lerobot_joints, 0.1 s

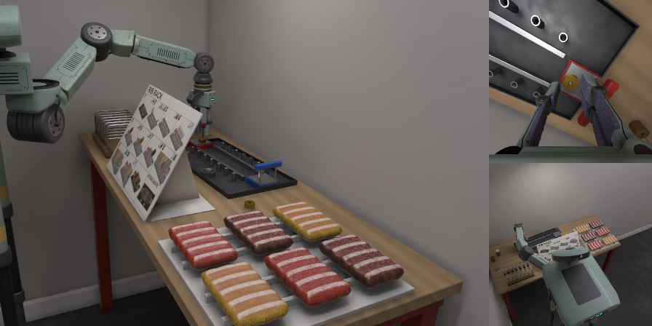R joints -56 124 115 79 50 76 135, 778 200 64, 0 0 -100, -58 82 0, 35. Torso joints 613. Base. Camera 220 -1286 505, 42 84 -34, 90 -43 5
{"j1.pos": -56.1, "j2.pos": 124.3, "j3.pos": 115.0, "j4.pos": 78.9, "j5.pos": 50.3, "j6.pos": 76.4, "j7.pos": 134.7, "grip.pos": 29, "t1.pos": 613.3, "forward.pos": 0.0, "left.pos": 0.0, "turn_left.pos": 0.0}

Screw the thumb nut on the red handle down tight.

{"j1.pos": -56.0, "j2.pos": 125.1, "j3.pos": 110.6, "j4.pos": 75.5, "j5.pos": 50.3, "j6.pos": 82.3, "j7.pos": 134.8, "grip.pos": 29, "t1.pos": 613.2, "forward.pos": 0.0, "left.pos": -0.2, "turn_left.pos": 0.0}
